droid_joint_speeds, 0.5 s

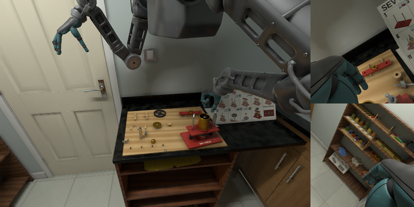R joints 10 11 -9 144 7 -115 16, 411 -205 1341, 0 0 -100, 100 0 0, 96, tips 15 -12 123, 21 106 124, 4 106 125, -13 107 122. L joints -15 61 -109 129 -48 -39 25, -168 102 1072, 0 -2 -100, 7 100 -2, 31, tips 15 -24 125, 24 -70 126, 6 -70 126, -10 -40 66. Torso joints 684. Base. Camera 295 580 1465, -29 -81 -51, -94 35 -2

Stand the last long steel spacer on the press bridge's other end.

[0.00, 0.00, 0.00, 0.00, 0.00, 0.00, 0.00, 0.00, 0.000, 0.000, 0.000, 0.000, 0.000, 0.000, 0.000, 0.000, 0.000, 0.000, 0.000, 0.000, 0.55, -0.17, 0.11, 0.17, 0.95, -0.14, -0.40, 0.67, 0.000, 0.000, 0.000, 0.000, 0.000, 0.000, 0.000, 0.000, 0.000, 0.000, 0.000, 0.000, 0.000, 0.000, 0.000, 0.000]
